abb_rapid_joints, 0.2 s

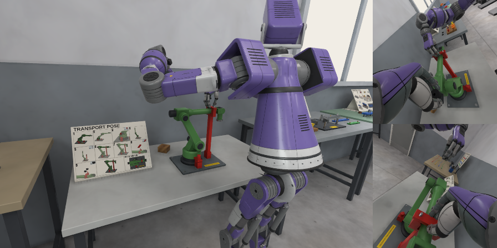R joints 70 21 -47 84 84 -84 -38, 474 3 379, -5 7 -100, 5 100 6, 17, tips 15 23 124, 23 55 126, 6 55 125, -10 43 56. L joints 65 65 -31 102 101 -89 -33, 417 286 471, -1 3 -100, -42 91 3, 20, tips 15 -28 124, 24 -61 125, 6 -64 125, -10 -43 56. Torso joints 527. Base. Camera -552 679 614, 86 -43 -29, -43 -90 4
T_ROB_R: MoveAbsJ [69.9,21.2,-46.7,83.8,84.1,-84.2,-37.7], vmax, fine, tool0;
T_ROB_R: g_MoveTo 17.1;
T_ROB_R: Set_thumb [14.8,23.0,124.4];
T_ROB_R: Set_index [23.0,54.8,125.7];
T_ROB_R: Set_middle [6.5,55.4,125.3];
T_ROB_R: Set_ring [-9.9,42.8,55.7];
T_ROB_L: MoveAbsJ [65.0,65.4,-30.6,101.8,101.3,-89.5,-33.3], vmax, fine, tool0;
T_ROB_L: g_MoveTo 19.9;
T_ROB_L: Set_thumb [14.7,-27.9,124.4];
T_ROB_L: Set_index [24.0,-61.4,125.2];
T_ROB_L: Set_middle [5.9,-64.1,125.1];
T_ROB_L: Set_ring [-9.8,-42.8,55.8];
Set_torso [526.6];
Set_base [0.0,0.0,0.0];

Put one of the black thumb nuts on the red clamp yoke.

T_ROB_R: MoveAbsJ [69.9,21.2,-46.7,83.8,84.1,-84.1,-37.7], vmax, fine, tool0;
T_ROB_R: g_MoveTo 17.6;
T_ROB_R: Set_thumb [14.8,22.3,124.4];
T_ROB_R: Set_index [23.0,55.8,125.7];
T_ROB_R: Set_middle [6.5,56.4,125.3];
T_ROB_R: Set_ring [-9.9,42.4,56.0];
T_ROB_L: MoveAbsJ [65.1,65.3,-30.6,101.8,101.3,-89.5,-33.3], vmax, fine, tool0;
T_ROB_L: g_MoveTo 4.6;
T_ROB_L: Set_thumb [15.1,-39.8,121.4];
T_ROB_L: Set_index [23.0,-56.8,124.3];
T_ROB_L: Set_middle [5.8,-56.9,122.1];
T_ROB_L: Set_ring [-9.8,-42.8,55.7];
Set_base [-0.1,0.0,0.0];
